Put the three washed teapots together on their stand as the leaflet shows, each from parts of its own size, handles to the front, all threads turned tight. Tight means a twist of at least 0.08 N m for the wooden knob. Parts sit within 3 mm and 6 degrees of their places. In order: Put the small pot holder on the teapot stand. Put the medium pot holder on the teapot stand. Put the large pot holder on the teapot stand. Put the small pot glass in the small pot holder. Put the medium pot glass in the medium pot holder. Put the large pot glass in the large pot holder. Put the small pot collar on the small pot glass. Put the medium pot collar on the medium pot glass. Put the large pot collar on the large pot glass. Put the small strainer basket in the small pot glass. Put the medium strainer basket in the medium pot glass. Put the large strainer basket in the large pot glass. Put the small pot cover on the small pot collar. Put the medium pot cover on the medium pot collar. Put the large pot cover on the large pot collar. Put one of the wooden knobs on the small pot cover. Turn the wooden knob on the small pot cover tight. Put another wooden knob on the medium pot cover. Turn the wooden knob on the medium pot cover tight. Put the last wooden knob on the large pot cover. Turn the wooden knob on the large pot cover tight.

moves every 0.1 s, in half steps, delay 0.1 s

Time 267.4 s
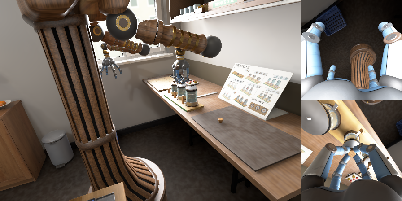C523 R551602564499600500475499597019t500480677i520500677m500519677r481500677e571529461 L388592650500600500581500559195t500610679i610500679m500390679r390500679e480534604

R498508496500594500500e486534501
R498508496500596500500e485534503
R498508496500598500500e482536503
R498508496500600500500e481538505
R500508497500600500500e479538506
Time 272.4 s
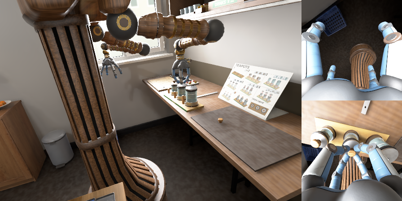C523 R551602564500600499483499402023t500479680i522500679m499522680r478500680e575510465 L388592650500600500581500559195t500610679i610500679m500390679r390500679e480534604

R500508497t500520487i473500481m501472480r529500480
R500508497t500521487i470500480m501469479r531500479
R500508497i471500481m501470480
Re498498509
hold
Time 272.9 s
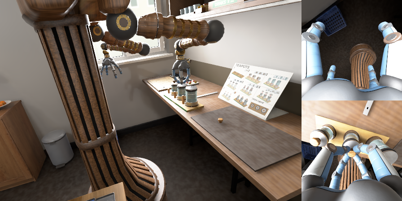C523 R551602564500600500485500401020t500481677i520499677m499520677r480499677e574511465 L388592650500600500581500559195t500610679i610500679m500390679r390500679e480534604

hold
R498506496500528500500
R498506496500556500500
R500506497500576500500
R500506497500590500500e495520503
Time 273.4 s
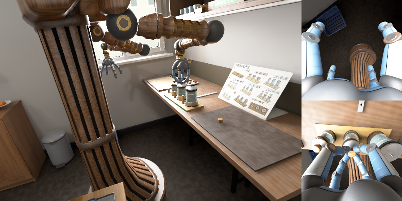C523 R551602565500600500458500409020t500481677i520499677m500520677r480500677e575511465 L388592650500600500581500559195t500610679i610500679m500390679r390500679e480534604

R498506496500594500500
R498506496500596500500e496522499
R500506497499596502500
R500506497499594502500e494522501
R498506496500596500500
